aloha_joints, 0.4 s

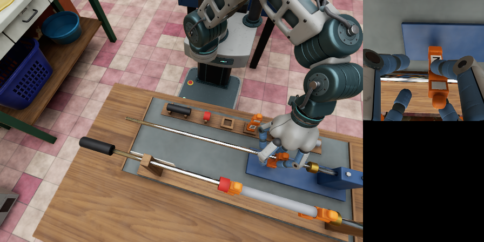R joints -5 -52 25 91 26 51 -14, 564 331 129, 32 -1 -95, 63 75 20, 49, tips 0 -41 157, 28 0 160, 0 27 159, -41 0 158. Torso joints 531. Base. Camera 767 156 681, -37 -20 -91, -34 94 -7
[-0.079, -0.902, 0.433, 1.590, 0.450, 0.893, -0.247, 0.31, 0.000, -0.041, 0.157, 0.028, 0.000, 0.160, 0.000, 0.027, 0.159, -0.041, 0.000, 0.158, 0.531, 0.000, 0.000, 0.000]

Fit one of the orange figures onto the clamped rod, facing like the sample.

[-0.208, -0.827, 0.541, 1.424, 0.501, 0.947, -0.259, 0.22, 0.000, -0.040, 0.158, 0.016, 0.000, 0.155, 0.000, 0.015, 0.155, -0.041, 0.000, 0.158, 0.531, 0.000, 0.000, 0.000]
